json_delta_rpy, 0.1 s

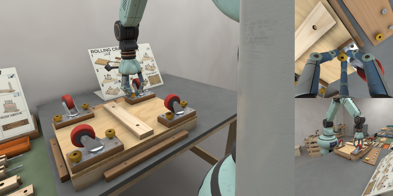R 506 -42 100, 0 0 -100, 38 -92 0, 22, tips 0 -22 146, 14 8 146, -17 10 145. Base. Camera -81 286 352, 76 -53 -39, -59 -81 -5

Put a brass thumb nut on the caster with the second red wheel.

{"arm": {"position": {"x": -0.2, "y": -0.4, "z": 0.4}, "rotation": {"roll": 0.0, "pitch": 0.0, "yaw": -3.9}, "grip": 0.05}}
